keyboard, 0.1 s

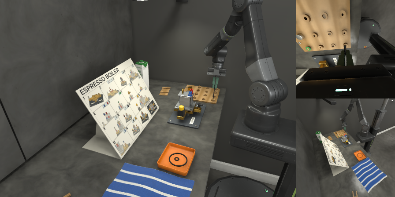R 410 561 1205, -10 97 -24, 92 0 -39, 4. Base. Camera 664, -2 46 89, 100 4 0

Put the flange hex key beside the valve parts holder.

> a2 f1 s3 i2 l1 x4
